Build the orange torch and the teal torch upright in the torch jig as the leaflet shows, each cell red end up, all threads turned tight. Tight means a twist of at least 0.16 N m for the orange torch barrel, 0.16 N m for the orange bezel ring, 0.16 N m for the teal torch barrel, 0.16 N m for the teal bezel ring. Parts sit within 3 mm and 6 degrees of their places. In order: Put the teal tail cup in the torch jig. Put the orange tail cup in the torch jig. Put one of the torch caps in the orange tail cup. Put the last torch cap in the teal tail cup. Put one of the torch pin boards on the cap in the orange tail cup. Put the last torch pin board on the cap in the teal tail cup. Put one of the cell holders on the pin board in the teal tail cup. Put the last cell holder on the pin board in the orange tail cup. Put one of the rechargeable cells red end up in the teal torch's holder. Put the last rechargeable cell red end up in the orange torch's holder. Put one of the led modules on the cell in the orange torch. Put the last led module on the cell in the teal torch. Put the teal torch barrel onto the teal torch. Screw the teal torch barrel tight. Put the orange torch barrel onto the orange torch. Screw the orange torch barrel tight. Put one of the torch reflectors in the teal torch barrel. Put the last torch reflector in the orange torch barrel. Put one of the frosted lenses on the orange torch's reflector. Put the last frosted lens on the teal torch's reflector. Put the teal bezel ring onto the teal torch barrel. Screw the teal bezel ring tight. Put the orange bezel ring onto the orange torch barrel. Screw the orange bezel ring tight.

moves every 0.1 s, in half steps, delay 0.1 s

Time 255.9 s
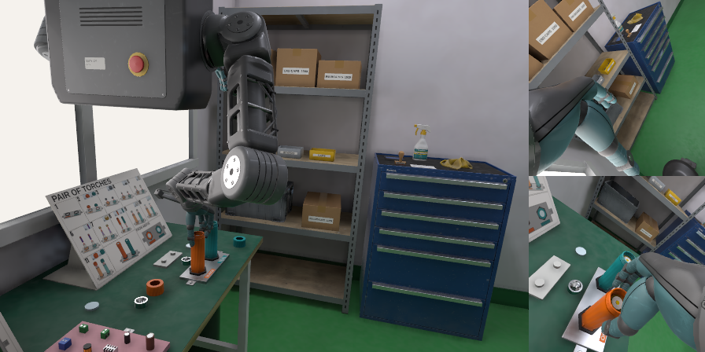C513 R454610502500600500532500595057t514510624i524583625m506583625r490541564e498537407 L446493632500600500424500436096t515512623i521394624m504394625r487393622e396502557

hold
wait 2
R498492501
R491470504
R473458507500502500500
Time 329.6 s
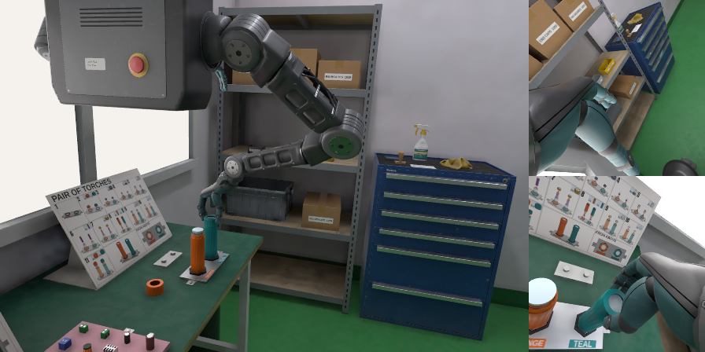C513 R460602527499600499428500570039t514517624i524571625m506572625r490543556e551525465 L446493632500600500424500436096t515512623i521394624m504394625r487393622e396502557

R499500502502604499500
R499500502502610499500
R499500502502612499500
R500500500501612498500e380566447
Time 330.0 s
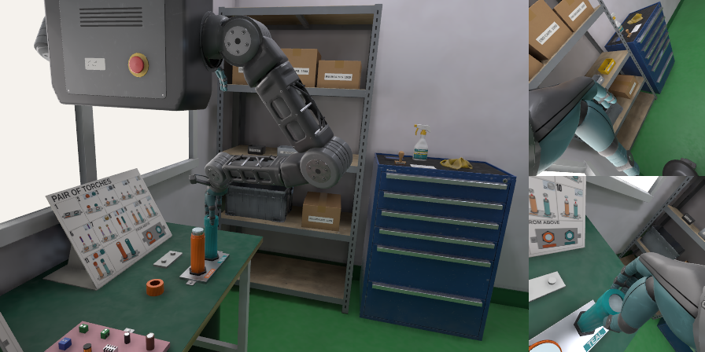C513 R461602527499600500486500599039t514517624i524571625m506572625r490543556e539536451 L446493632500600500424500436096t515512623i521394624m504394625r487393622e396502557

R500500500501612498500
R500500500501614498500e362552481
R500500500501614498500
R498500499501602498500
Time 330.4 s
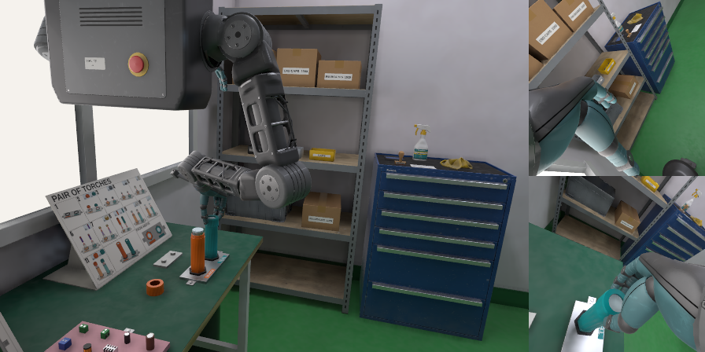C513 R461602527499600501569500573039t514517624i524571625m506572625r490543556e507550442 L446493632500600500424500436096t515512623i521394624m504394625r487393622e396502557

R499500498499564498500
hold
R500500500
hold
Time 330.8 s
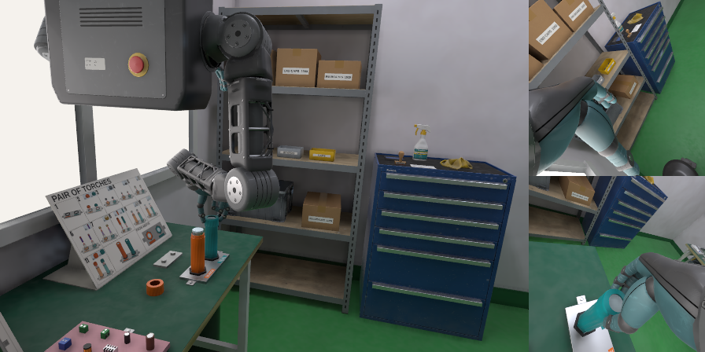C513 R461602527500600500586500551039t514517624i524571625m506572625r490543556e496552442 L446493632500600500424500436096t515512623i521394624m504394625r487393622e396502557

hold
Rt505535489i497482495m500481493
Rt502517497i499491498m500491497
R500500500500498500500t500499500i501500500m500500501
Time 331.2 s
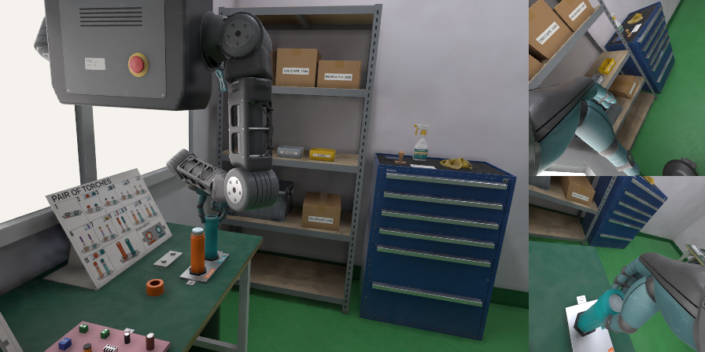C513 R461602527500600500586500551040t515517624i524571625m506572625r490543556e496552442 L446493632500600500424500436096t515512623i521394624m504394625r487393622e396502557

Rt500498500i500502500m500502500
Rt500497500i500505500m500504500
R498500499500498500500t500492499i499512499m500512499r500499503
R498500499500492500500t500493500i500511500m500512500r500498506
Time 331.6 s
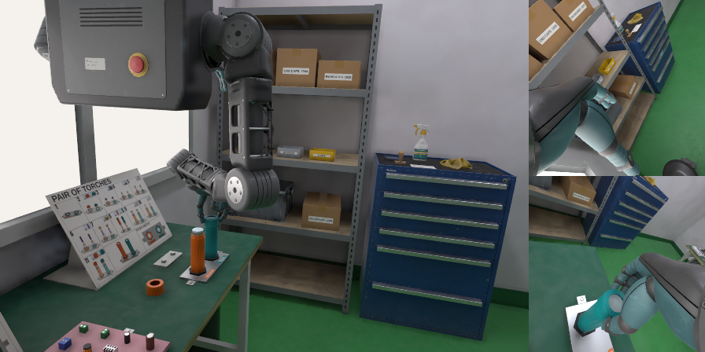C513 R461602527500600500585500552050t514512624i524577625m506577626r490543557e497552442 L446493632500600500424500436096t515512623i521394624m504394625r487393622e396502557

R499500502500458500500t500497500i500506500m500507500r500497507e556492500
R499500502500422500500m501501500r500499505
R502500501500400500500t501502500r500500504
R498500499500394500500m500499500e634458512
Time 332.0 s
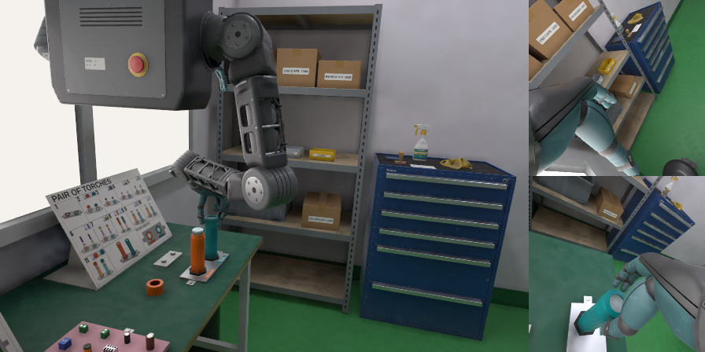C513 R461603527500600500554500584060t515509624i524584625m506584626r490540564e513549442 L446493632500600500424500436096t515512623i521394624m504394625r487393622e396502557

R498500499500392500500m500499500r500500502
R500498500499392502500t500501500
R498498499499392502500e614432552
R498498499499392502500
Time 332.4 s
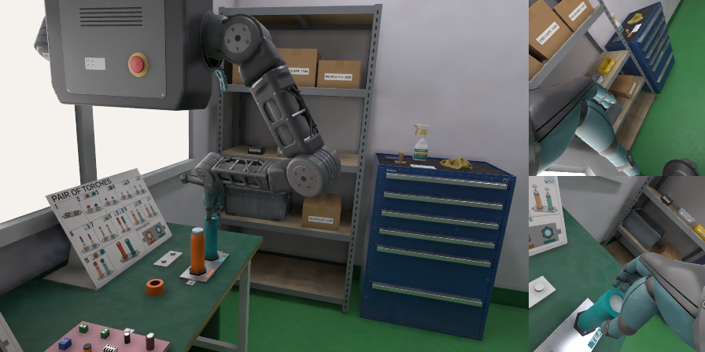C513 R460603527501600500480500598059t515510624i524584625m506584626r490540566e537537450 L446493632500600500424500436096t515512623i521394624m504394625r487393622e396502557

R499498502499394502500
R500498500499396502500
R500498500499402502500
R500498500499410502500
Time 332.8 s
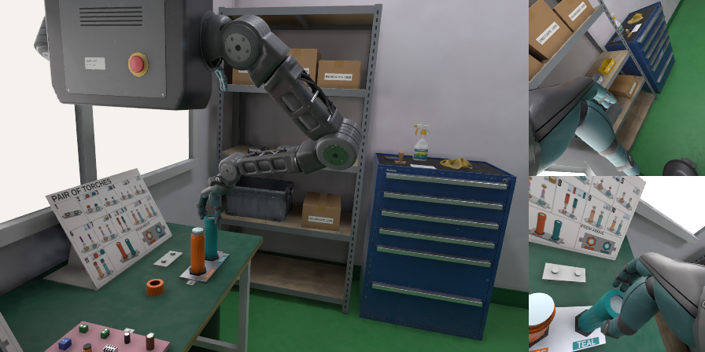C513 R460603526501600500420501559059t515510624i524584625m506584626r490540566e551523467 L446493632500600500424500435096t515512623i521394624m504394625r487393622e396502557

R501498502499414502500
R502498501498418501500
R502498501498420501500e489454595
R498500499498414499500
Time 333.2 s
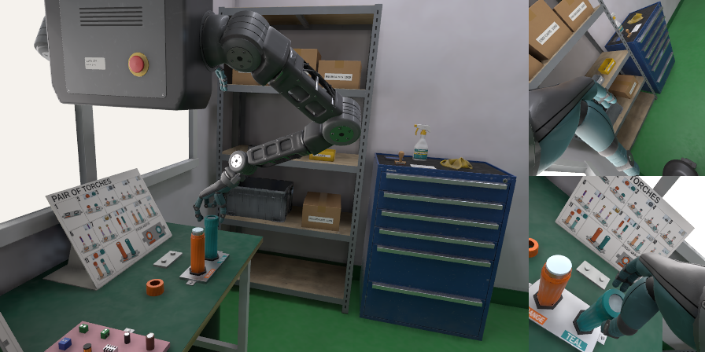C513 R460602526500600500400500505059t515510624i524584625m506584626r490540566e552512487 L446493632500600500424500436096t515512623i521394624m504394625r487393622e396502557

R500500500498404499500
R498498499498396499500
R498498499498392501500
R498498499498392499500
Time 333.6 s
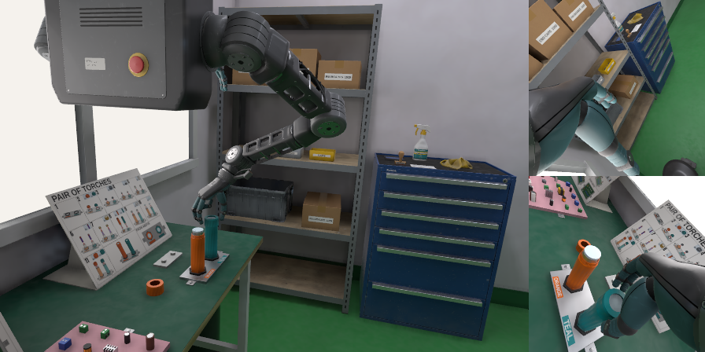C513 R461603526500600500421500439058t515510624i524584625m506584626r490540566e543512501 L446493632500600500424500436096t515512623i521394624m504394625r487393622e396502557

R501500498498392499500e427496573
R502500501501392498500
R502498501501392498500
R500498500499392498500e423488557
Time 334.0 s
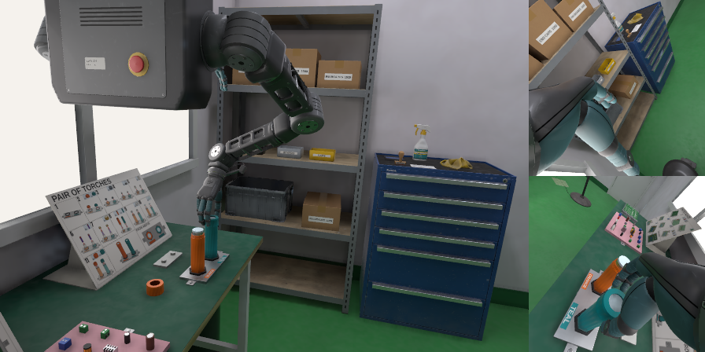C513 R461603526500600500485500401058t515510624i524584625m506584626r490540566e529511514 L446493632500600500424500436096t515512623i521394624m504394625r487393622e396502557

R500500500499390498500
R501500502501390498500
R502500501501392498500e439478539
R501498502501418498500
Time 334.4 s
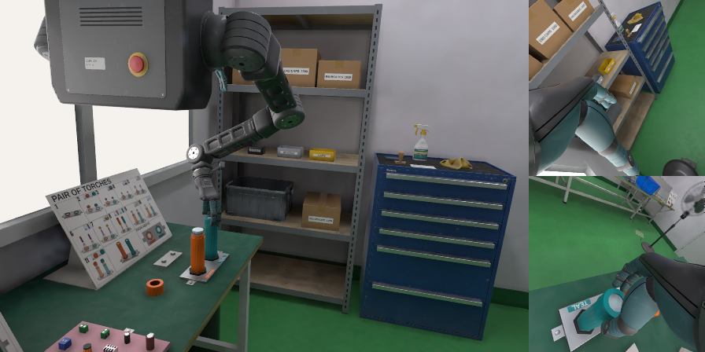C513 R461603526500600500558500418058t515510624i524584625m506584626r490540566e515508523 L446493632500600500424500436096t515512623i521394624m504394625r487393622e396502557

R499498502501460498500
hold
hold
Rt500502500i500499500m500499500
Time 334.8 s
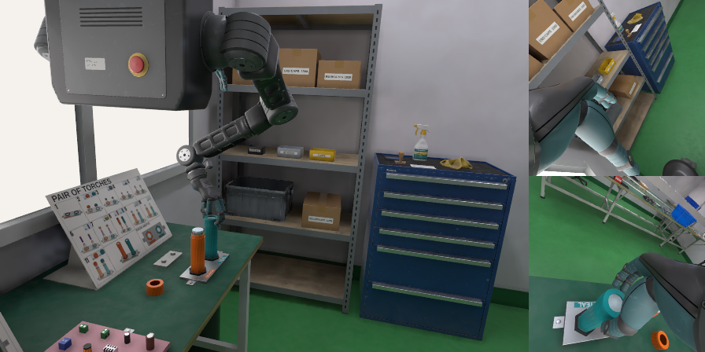C513 R461602526500600500571500430058t515510624i524583625m506583626r490540566e513506525 L446493632500600500424500436096t515512623i521394624m504394625r487393622e396502557

Rt500505500i500495500m500495500
Rt500505500m500495500
R500500500500502500500t500505500i500495500m500495500
Rt500504500i500495500m500495500
R502500501500502500500t500504500i500495500m500494500
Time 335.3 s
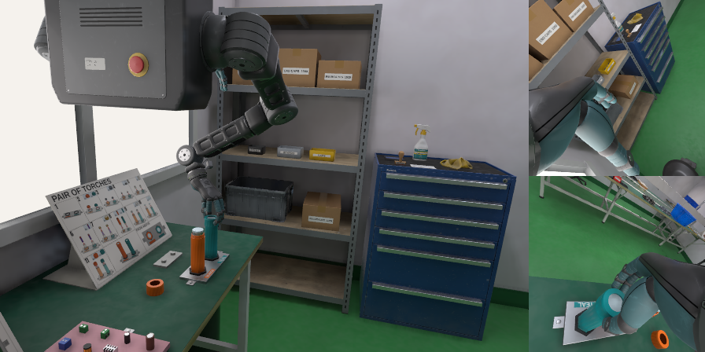C513 R461602526500600500571500429048t515515624i524578625m506578626r490540566e513506525 L446493632500600500424500436096t515512623i521394624m504394625r487393622e396502557

R500500500500502500500t500499500i500495500m500494500
R500500500500502500500i500495500m500498500
R500500500500502500500t500507500i499497500m500497499
R500500500500502500500t502523496i499493498m500492497r500500498
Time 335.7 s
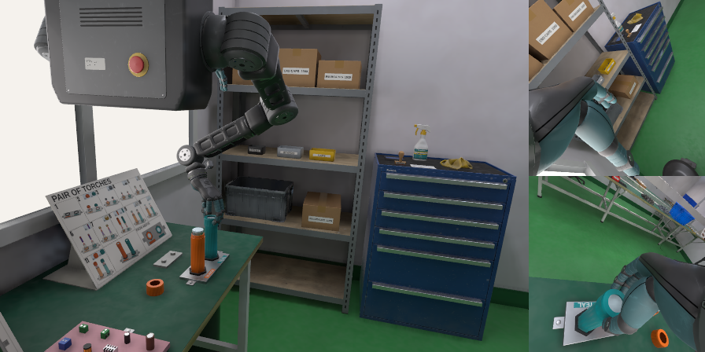C513 R461602526500600500570500428044t515514624i524573626m506573626r490540566e513506525 L446493632500600500424500436096t515512623i521394624m504394625r487393622e396502557

R500500500500506500500t503535491i498487497m499486495r500500497
R500500500500522500500t504536489i498483496m499483494
R500500500500542500500t504536488i498481495m499481493r500500497
R501500498500572500500r500500497
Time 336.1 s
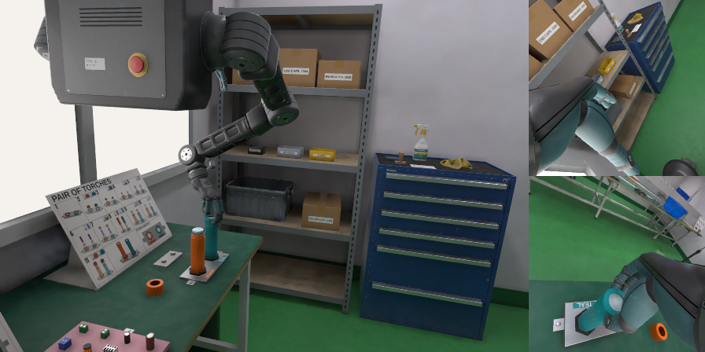C513 R461602526501600500558500419039t515519624i524573625m505573625r490540563e515508524 L446493632500600500424500436096t515512623i521394624m504394625r487393622e396502557

R499500498500596500500t503535489e553514469
R501500498499608502500r500500497
R498500499499610502500
R498500499499612502500e575512443
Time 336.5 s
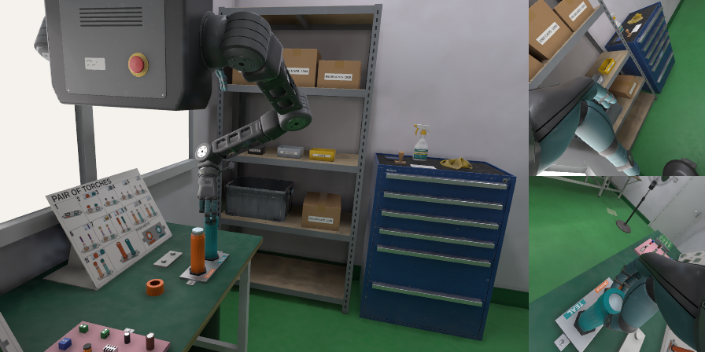C513 R461602526501600500490500401039t515519624i524573625m505573625r490541559e527511515 L446493632500600500424500436096t515512623i521394624m504394625r487393622e396502557

R498500499499612502500r500501498
R498500499499612502500
R498500499499610502500e573500427
R498500501502610501500i497481495r500501499
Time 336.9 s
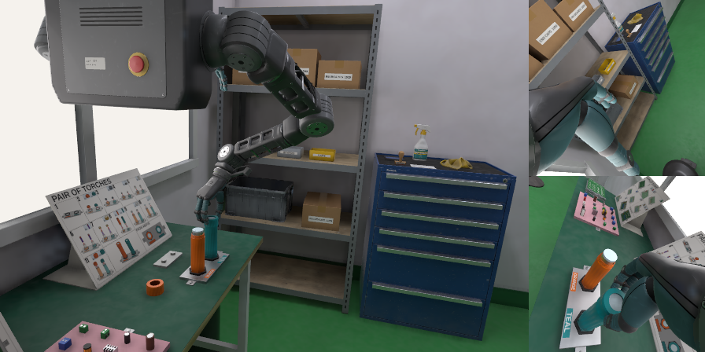C513 R461602526501600499422500438039t514519624i524573625m505573625r490541557e542512502 L446493632500600500424500436096t515512623i521394624m504394625r487393622e396502557

R498500501502610501500
R496500499501600502500e544506425
R496500499501586504500r500501499e532520420
R498500501501580502500
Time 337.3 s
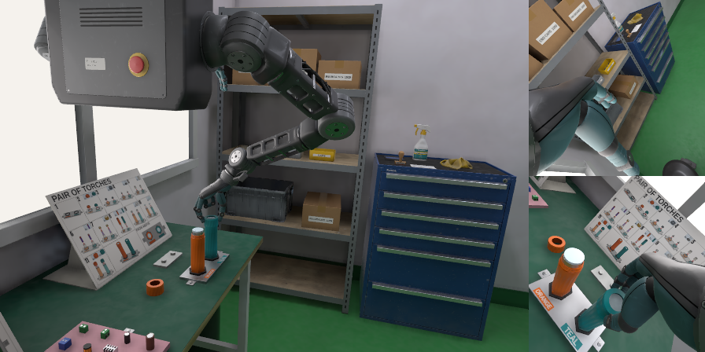C513 R461603527501600499400501497039t514519624i524573625m505573625r490542557e551512491 L446493632500600500424500436096t515512623i521394624m504394625r487393622e396502557

R498500499502578501500e509536417
R496500499502578501500
R496502499502582501500
R498502501502590501500
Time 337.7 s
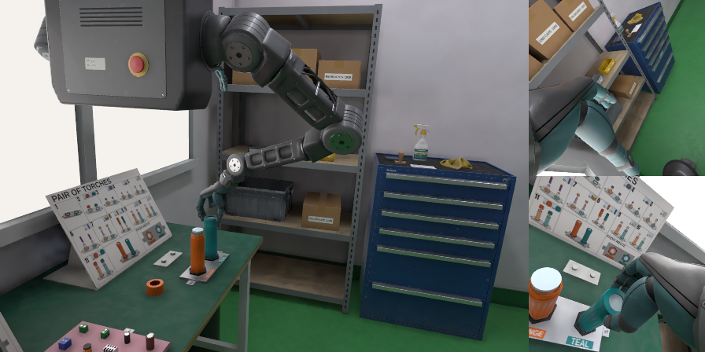C513 R460603526500600499414501550039t514519624i524573625m505573625r490543556e553519474 L446493632500600500424500436096t515512623i521394624m504394625r487393622e396502557

R499500502502590501500
R499500502502574501500
R499500502502554501500
R499500504502544499500
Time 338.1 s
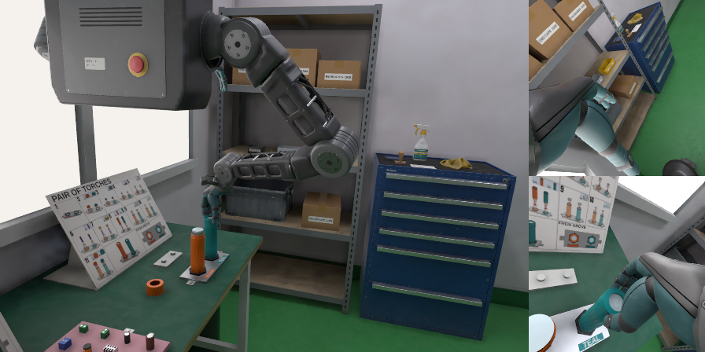C513 R461603527499600499457500590039t514519624i524573625m505573625r490543556e544532454 L446493632500600500424500436096t515512623i521394624m504394625r487393622e396502557

R499500502502540499500
R498500501502540499500
R499500502500540500500
R499500502500542500500t507536488e462524481
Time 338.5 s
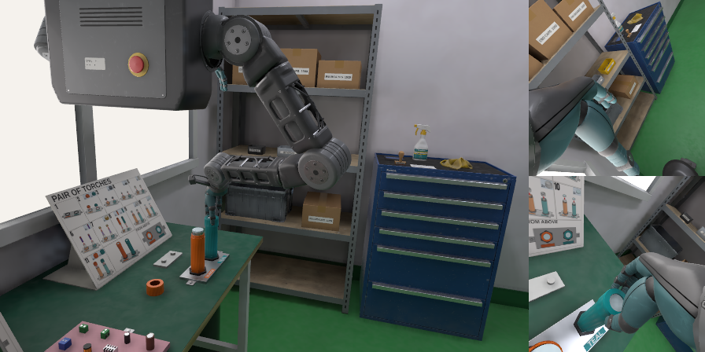C513 R461603527499600500481500598039t512519624i524573625m505573625r490543556e538537449 L446493632500600500424500436096t515512623i521394624m504394625r487393622e396502557

R500500500502538499500
R500500500502528499500
R500500500500520500500
R501500502500516500500t511536488
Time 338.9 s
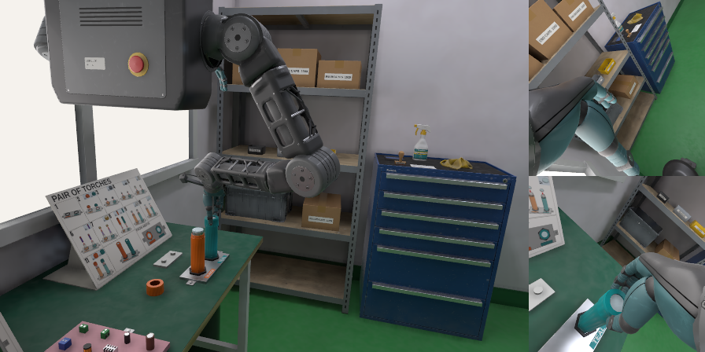C513 R460603527499600500505500600039t510519624i524572625m506573625r490543556e530541445 L446493632500600500424500436096t515512623i521394624m504394625r487393622e396502557

R502500501500516500500
R500500500500496500500
hold
hold
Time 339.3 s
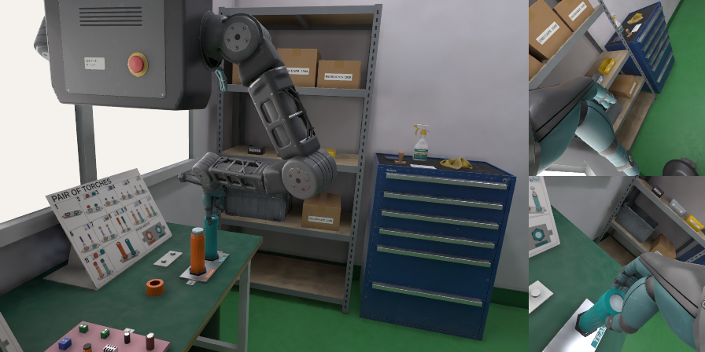C513 R461603527499600500506500600039t513518624i524572625m506573625r490543556e530541445 L446493632500600500424500436096t515512623i521394624m504394625r487393622e396502557

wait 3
Rt505521496i498490498m500490497
Rt500502500i500499500m500499500
Rt500498500i500502500m500502500
R500500500t500497500i500504500m500504500
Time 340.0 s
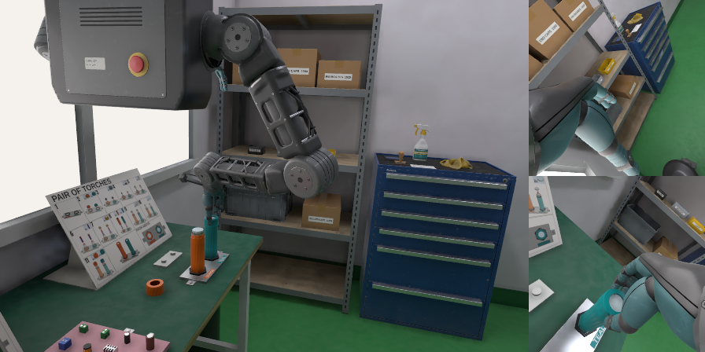C513 R460602527499600500506500600042t513516624i524573626m506574626r490543556e530541445 L446493632500600500424500436096t515512623i521394624m504394625r487393622e396502557

Rt501492500i500509500m500509500r500499502
Rt502489500i500512500m500512500r500499505
Rt502493500i500508500m500507500r500499505
Rt501499500m501503500r500499505
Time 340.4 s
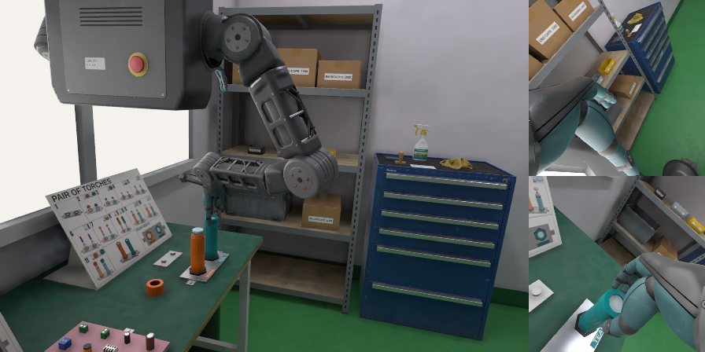C513 R460602527499600500506500600062t514507624i524584626m506584626r490542559e530542445 L446493632500600500424500436096t515512623i521394624m504394625r487393622e396502557

Rr500499505
Rr500499504
Rr500499503
hold
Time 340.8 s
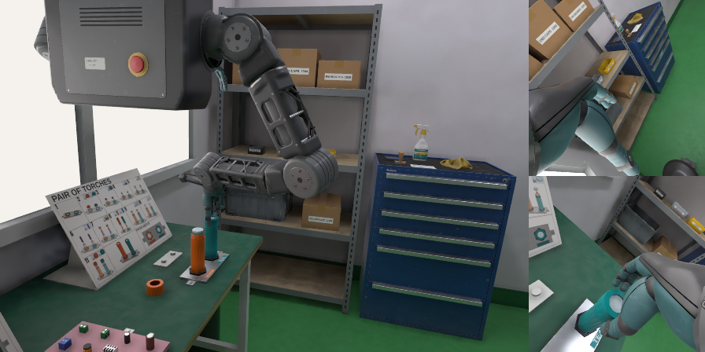C513 R460602527499600500506500600062t515508624i524585626m507585626r490541565e530542445 L446493632500600500424500436096t515512623i521394624m504394625r487393622e396502557

R501486498
R499458496
R489442482
R472452454
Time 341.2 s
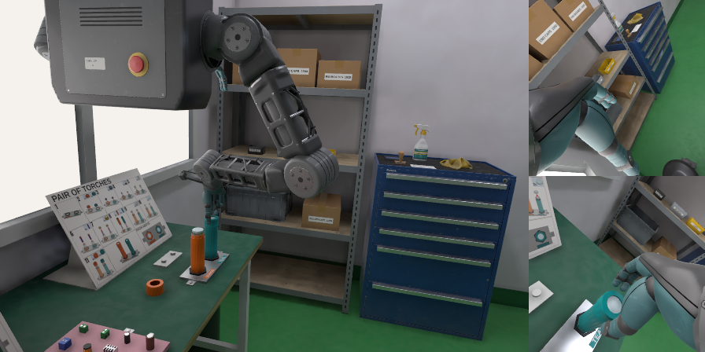C513 R460599527499600500506500600062t515508624i524585626m507585626r490540566e531541445 L446493632500600500424500436096t515512623i521394624m504394625r487393622e396502557

R454478428e484502468
R447504416e478504460
R448522414501502498500e473504457
R448530412e469504456
